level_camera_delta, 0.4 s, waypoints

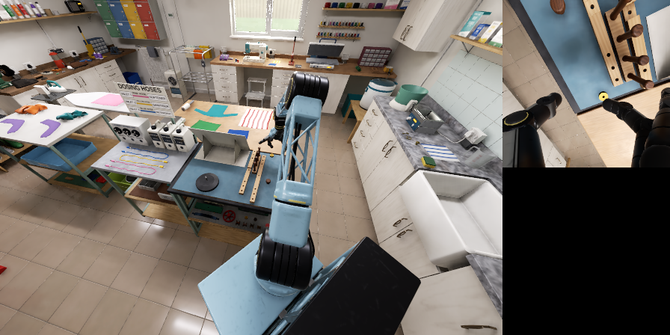R 179 788 919, 0 100 -1, -76 1 64, 71, tips 0 -57 176, 30 125 157, 0 38 168, -30 125 157. Base. Camera 947, 0 73 68, 100 0 0

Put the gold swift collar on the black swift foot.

R490566569502525500481t500516488i500500500m500495492r500500500
